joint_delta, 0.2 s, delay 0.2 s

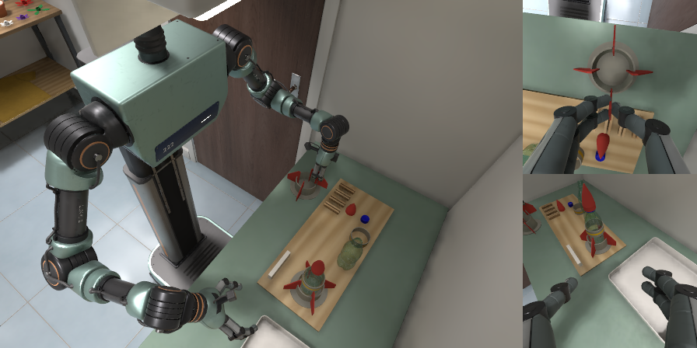R joints -1 32 119 60 -79 54, 480 -212 219, 39 55 -74, 82 -58 0, 90, tips 0 -54 145, 12 53 147, -12 53 147. L joints -6 35 112 39 -102 -70, 385 359 113, 0 -5 -100, -10 99 -5, 0, tips 0 8 144, 12 -6 146, -12 -6 146. Torso joints 816. Base. Camera 633 -385 1060, -35 51 -79, 80 61 3

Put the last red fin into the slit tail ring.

R500500500500500500501t500500500i500500500m500500500 L490469467463529470500t500478487i500516492m500518490 B500500500
